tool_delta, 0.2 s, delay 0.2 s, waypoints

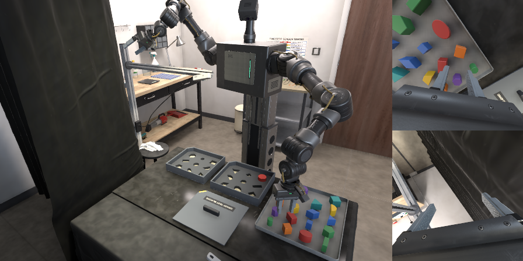R -380 158 1455, -86 50 7, -31 -41 -86, 110. L 334 726 744, 0 100 1, -100 0 -5, 40. Base. Camera 815, -2 43 90, 100 4 0

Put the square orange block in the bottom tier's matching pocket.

R501500500 L534500520500501501500 B500500500
